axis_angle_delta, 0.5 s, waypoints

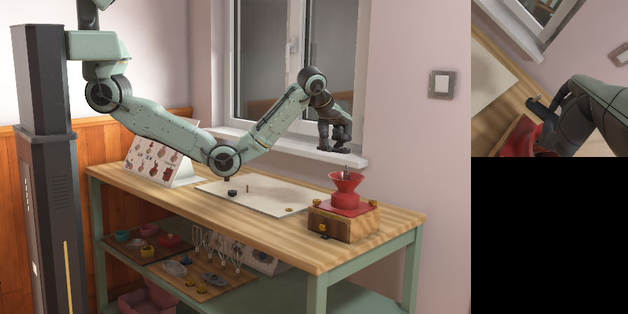R 655 -392 243, 5 -9 -99, 98 19 3, 11, tips 22 35 129, 23 76 131, 8 54 75, -13 52 68. Base. Camera -444 -1419 573, 56 80 -23, 82 -57 0

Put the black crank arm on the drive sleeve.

position: -0.9 -2.4 -2.1; rotation: -0.09 0.06 -0.99 4.7; gripper: 0.0; thumb: 0.1 1.7 -0.8; index: 0.3 -1.6 -0.8; middle: 0.0 0.0 0.1; ring: 0.0 0.0 0.0
